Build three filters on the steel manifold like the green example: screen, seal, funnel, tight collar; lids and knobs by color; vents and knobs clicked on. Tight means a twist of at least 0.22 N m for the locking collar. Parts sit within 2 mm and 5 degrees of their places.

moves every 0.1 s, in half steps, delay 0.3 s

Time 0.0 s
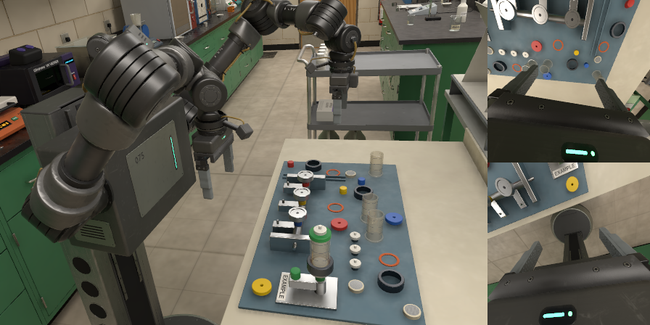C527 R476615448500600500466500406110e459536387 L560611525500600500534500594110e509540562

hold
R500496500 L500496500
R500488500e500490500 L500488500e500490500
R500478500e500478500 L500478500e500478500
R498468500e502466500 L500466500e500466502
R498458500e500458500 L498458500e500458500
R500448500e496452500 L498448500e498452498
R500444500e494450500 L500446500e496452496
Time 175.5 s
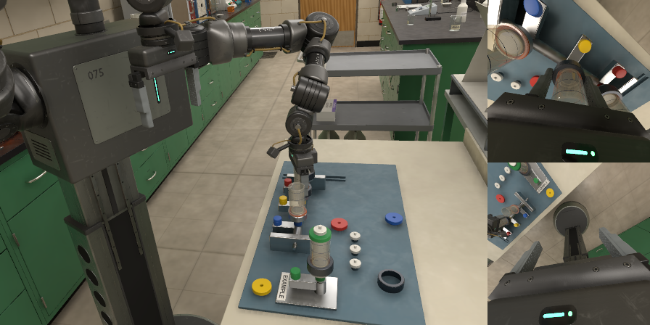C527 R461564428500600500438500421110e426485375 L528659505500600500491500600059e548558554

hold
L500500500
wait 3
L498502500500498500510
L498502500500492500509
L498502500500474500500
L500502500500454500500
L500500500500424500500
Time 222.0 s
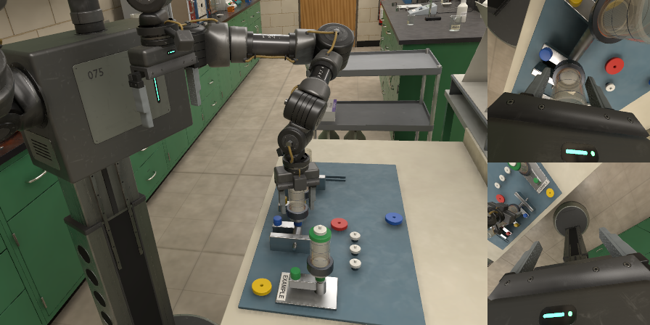C527 R461564428500600500438500421110e427485375 L522659480499600500599501513068e553562525

L500500500500502500484
L500500500500508500500e502492498
L500500500500524500500
L498500500500546500500
L498500500500578500500
L498500500500604500500
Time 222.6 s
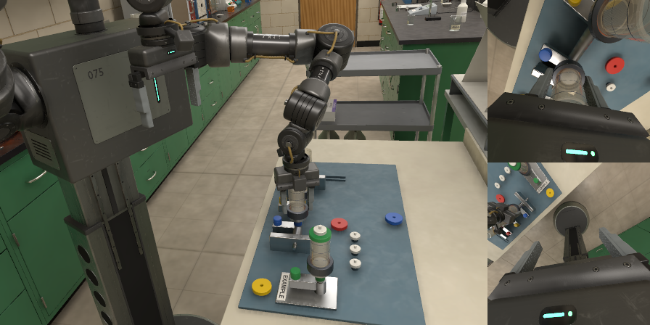C527 R461564428500600500438500421110e427485375 L522660480499600500599501510059e553562524

L498500500500616500500e500494492
L498500500500618500500
L498500500500620500500
L498500500500620500500e500490490
L498500500500618500500
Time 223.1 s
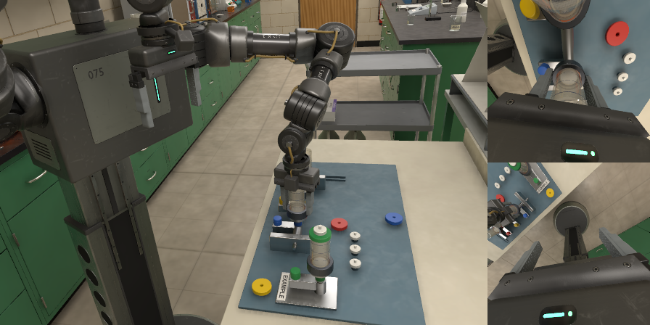C527 R461564428500600500438500421110e427485375 L522660480499600500582500442058e553561523

L498500500500620500500
L498500500500620500500
L498500500500618500500
L498500500500620500500e500494492
L498500500500618500500
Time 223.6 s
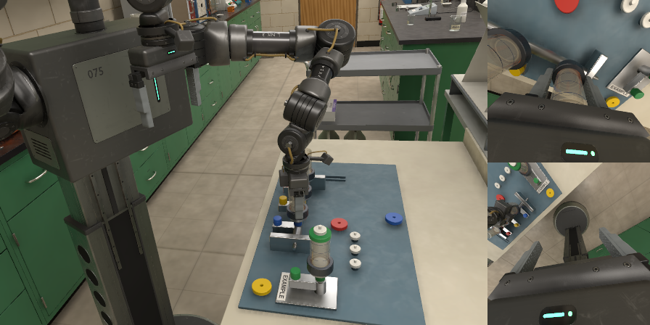C527 R461564428500600500438500421110e427485375 L522660480500600501490501401058e553559522

L498500500500618500500
L498500502500618500500e498494494
L498500502500618500500
L498500500500618500500
L498500500500618500500
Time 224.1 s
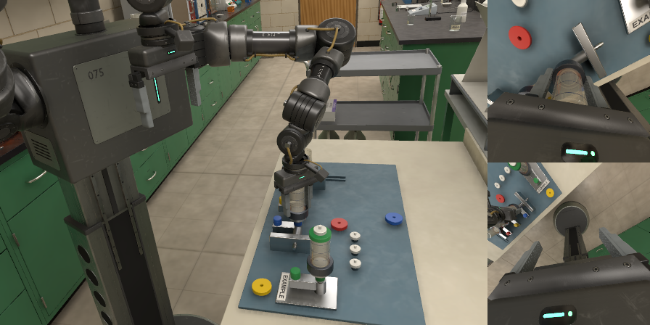C527 R461564428500600500438500421110e426485375 L522660480500600500408501460058e553558521

L498500500500620500500e500492494
L500500500500618500500
L500498500500618500500
L498498500500618500500e500512512
L500498500500612500500
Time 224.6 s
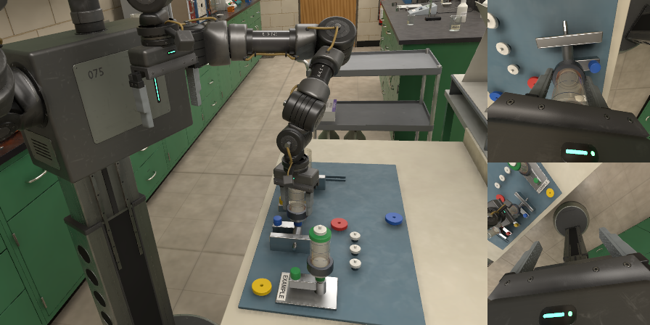C527 R461564428500600500438500421110e427485375 L522660480501600500421501561058e553557520

L500498500500590500500
L500498500500562500500
L500498500500532500500
L500498500500512500500
hold
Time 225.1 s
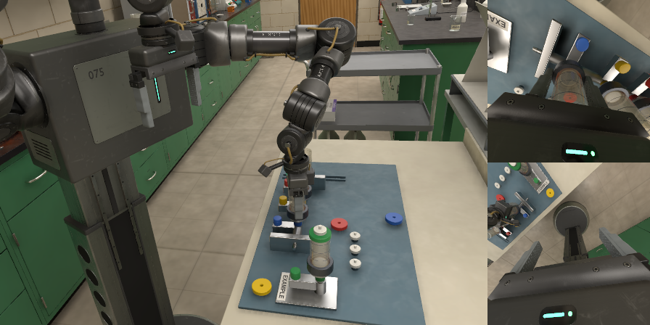C527 R462564428500600500438500421110e427485375 L522660480500600500506500600058e553558521

hold
L500498500500498500510
L500498500500492500500
L500498500500474500500
L500498500500452500500
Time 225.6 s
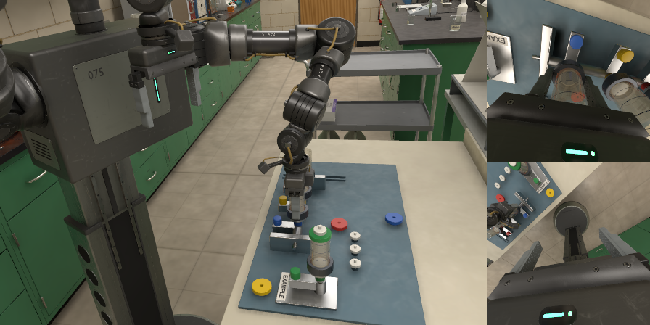C527 R461564428500600500438500421110e427485375 L522660480500600499521501598059e553558522

L498500500500420500500
L498502502500394500500e500502500
L500500500500382500500
L500500500500378500500
L500500500500378500500
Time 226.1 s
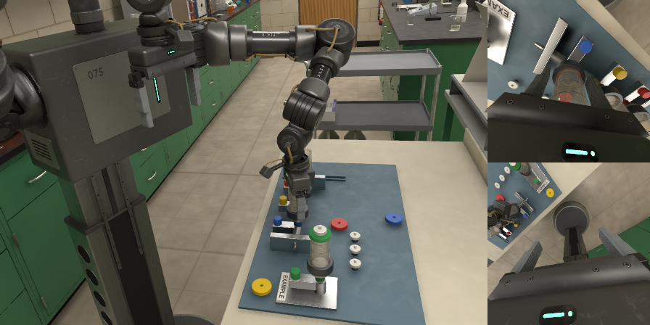C527 R461564428500600500438500421110e427485375 L522660480500600499477501597068e553559522

L500500500500378500500
L500500500500378500500e498504496
L500500500500378500500
L500498500500378500500
L498500500500378500500e500502500
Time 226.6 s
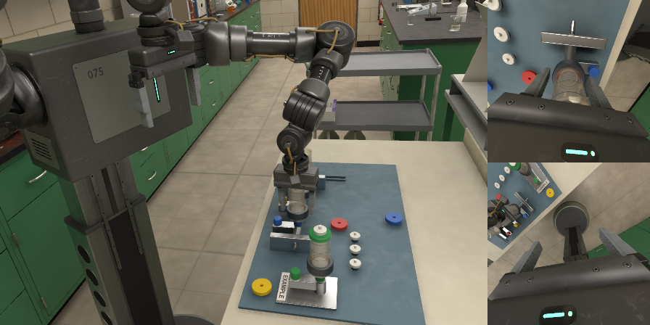C527 R461564428500600500438500421110e427485375 L522660480500600500403500525068e553560523

L498500500502378500500
L500500500502378500500
L500500500500380500500
L500500500500380500500e500502504
L498500502500376500500
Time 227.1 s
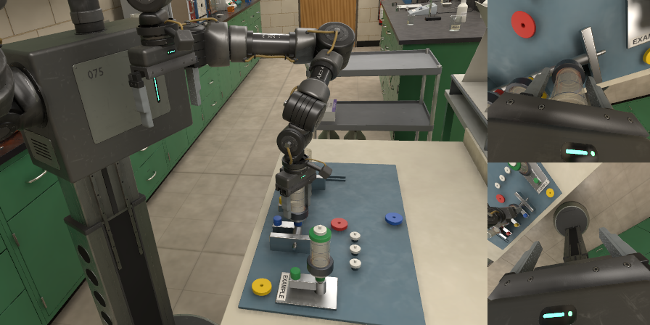C527 R461564428500600500438500421110e427485375 L522660480500600501434501425068e553561523

L500500500500378500500
L500500500500378500500
L500500500500378500500e498502500
L500498500500378500500
L498498500500378500500
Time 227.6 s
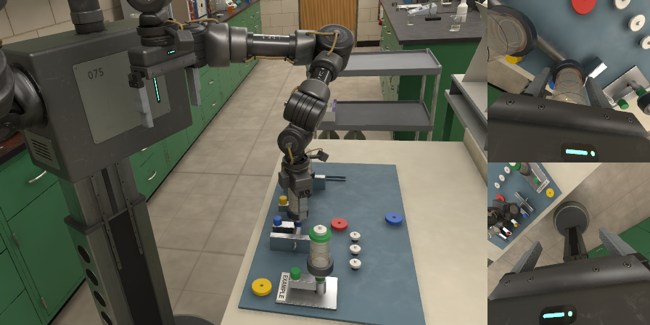C527 R461564428500600500438500421110e427485375 L522660480499600500535500406068e553563524

L498500500500380500500
L500500500500384500500e500502502
L500500500500408500500
L500500498500436500500
L498500498500466502500
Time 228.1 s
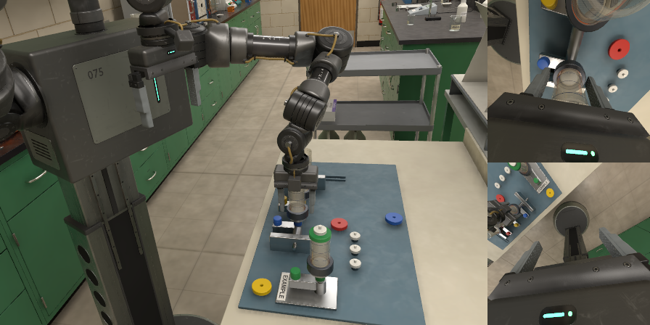C527 R461564428500600500438500421110e427485375 L522660480500600499599500488068e553564526

hold
hold
L500500502500502500483
L500500500500508500500
L500500500500526500500
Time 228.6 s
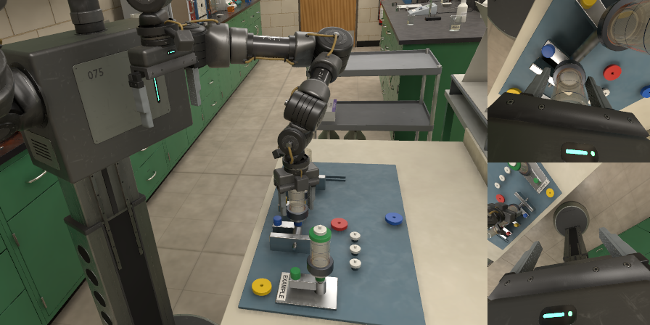C527 R461564428500600500438500421110e427485375 L522660480499600499596501527068e553564526

L498500500500548500500
L498500500500580500500
L498500500500606500500e500494492
L498500500500620500500
L498500500500622500500
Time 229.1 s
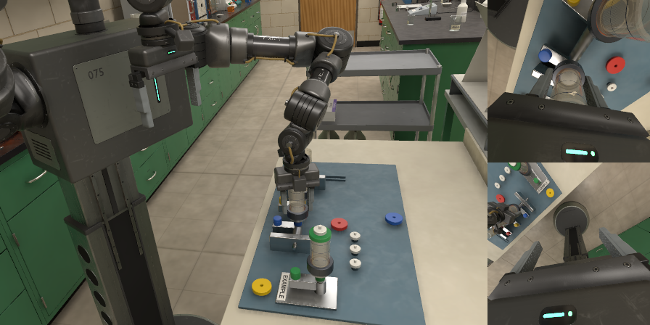C527 R461564428500600500438500421110e427485375 L522660480499600500600501503058e553564526

L498500500500622500500e500494490
L498500500500620500500
L498500500500620500500
L498500500500622500500e500496492
L498500500500622500500
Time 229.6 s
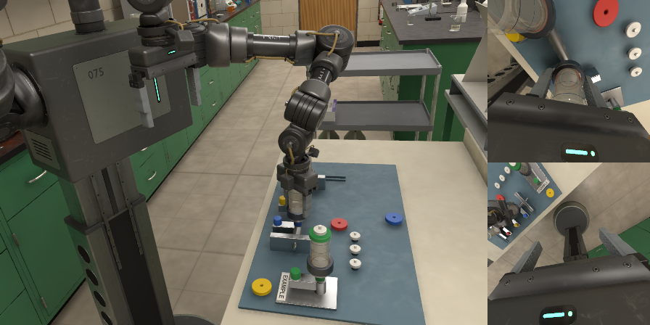C527 R462564428500600500438500421110e427485375 L523660480499600501551501414058e553563525

L498500500500622500500
L498500500500622500500e502494496
L498500502500622500500
L498500502500622500500
L498500502500622500500e500492496
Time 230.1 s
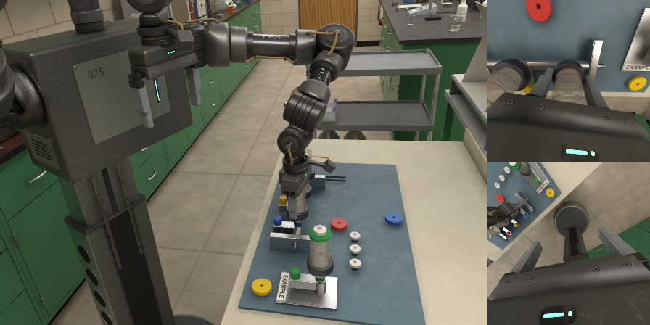C527 R461564428500600500438500421110e427485375 L523660480500600501448501415058e553562523

L498500502500620500500
L498500502500622500500
L498498502500620500500
L500498502500622500500e500490498
L500500500500624500504
